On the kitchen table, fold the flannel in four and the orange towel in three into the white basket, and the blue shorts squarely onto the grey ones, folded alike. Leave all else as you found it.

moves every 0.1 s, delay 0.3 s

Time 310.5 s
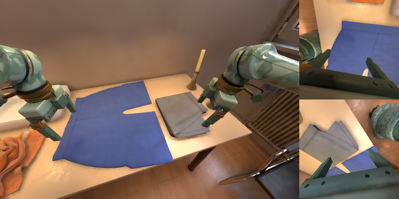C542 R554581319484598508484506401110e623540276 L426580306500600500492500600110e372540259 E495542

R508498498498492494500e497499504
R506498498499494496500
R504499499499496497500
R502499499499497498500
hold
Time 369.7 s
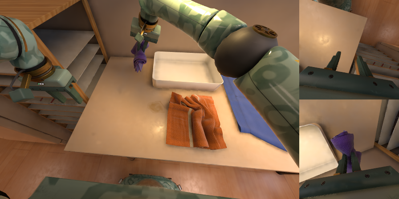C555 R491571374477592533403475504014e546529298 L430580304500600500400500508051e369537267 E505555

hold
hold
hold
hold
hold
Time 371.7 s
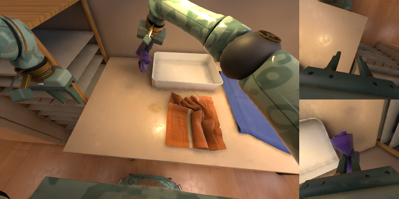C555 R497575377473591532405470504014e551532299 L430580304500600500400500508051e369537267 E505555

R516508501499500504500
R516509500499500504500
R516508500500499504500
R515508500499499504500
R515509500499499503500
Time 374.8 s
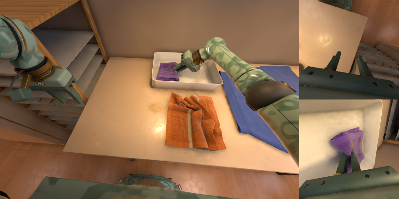C555 R539606376438575522423436501013e582558292 L430580304500600500400500508051e369537267 E505555

R503496499
R503496499
hold
hold
hold
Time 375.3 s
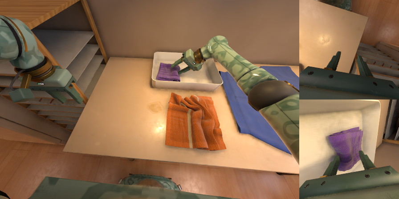C555 R540604376438575522423436501060e584558292 L430580304500600500400500508051e369537267 E505555

R505499499
R511498499
R517497499e509495498
R520494498e511494498
R520491497500500498500
R517489497500500496500
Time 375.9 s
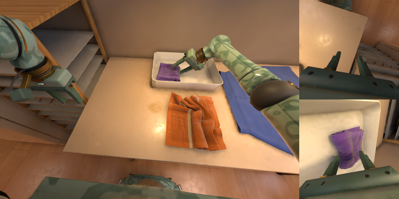C555 R543604376438575522423436501060e585558292 L430580304500600500400500508051e369537267 E505555

R515486496499500494500
R513482495499500493500
R511480495499501492500
R509481493499501492496
R507482491498500491500
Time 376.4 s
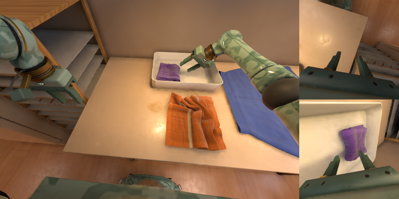C555 R552599374442579521420440502060e591554290 L430580304500600500400500508051e369537267 E505555

R507483489498500490500
R505483487498500490500
R504483485498500490495
R503484482497500490500
R502484481497501490500
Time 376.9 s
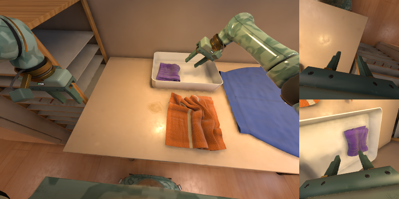C555 R557589371456587520411454504056e597547289 L430580304500600500400500508051e369537267 E505555

R500487484498501492500
R500491488498500494500
R500495493
hold
R499499499500500500500
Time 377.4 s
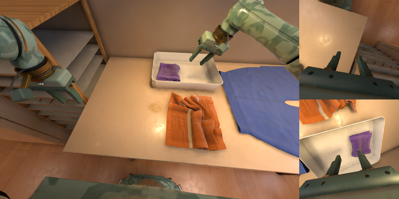C555 R559581362472595517405471507051e602540287 L430580304500600500400500508051e369537267 E505555

hold
hold
hold
hold
R497502502501500499496
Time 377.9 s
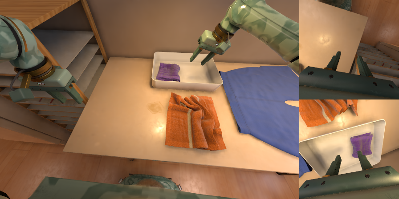C555 R559580361475596516404474507051e602539287 L430580304500600500400500508051e369537267 E505555

R494504505502500498489
R490507508502500496500
R487510510503501495482
R486512511503501495500
R487512511503501496476
R487512510504501496500
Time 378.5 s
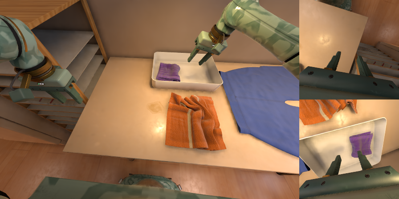C555 R556582363478596518403477507051e599539288 L430580304500600500400500508051e368537267 E505555

R487513510504501495493
R489513510503501495500
R489513510503501495495
R490514510504501495500
R490515509504500496500
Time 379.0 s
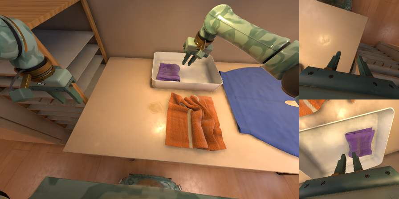C555 R549589369487596524401485507020e591542293 L430580304500600500400500508051e368537267 E505555

R490515510502500496500
R491516510502501495500
R491516510502501495500
R494517508502501496497
R498518504501501497497
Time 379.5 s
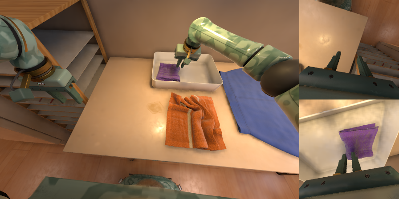C555 R544597375495596528401493508015e581545296 L430580304500600500400500508051e368537267 E505555

R501518501501501498500e495505500
R504514500501500499497
R505509499
R504505499
hold
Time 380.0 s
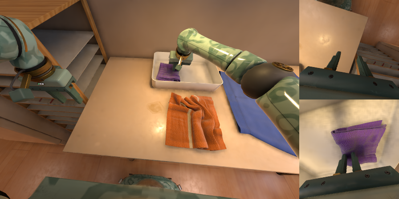C555 R541607378503595530400500509015e573548297 L430580304500600500400500508051e369537267 E505555

hold
R500501499
hold
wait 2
R501501500
R502502499
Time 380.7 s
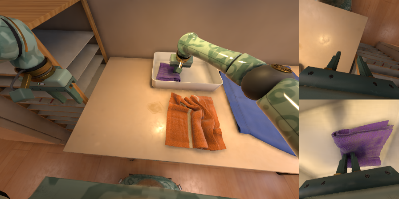C555 R543609378503595531400500509012e574549297 L430580304500600500400500508051e369537267 E505555

R503503499
R503502499
R503502499
hold
R501501500
hold
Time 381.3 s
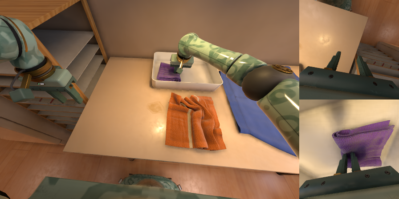C555 R544610378503595531400500509013e575549297 L430580304500600500400500508051e369537267 E505555

hold
R501501499
hold
hold
R501493499
R501486498500500500503
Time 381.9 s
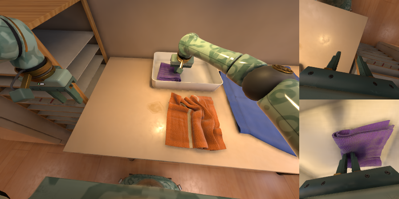C555 R544610378503595531400500509013e575550297 L430580304500600500400500508051e369537267 E505555

R502478497
R503473495499500500504
R504471493498500501500
R506473490497500502504
R508475488496499502500
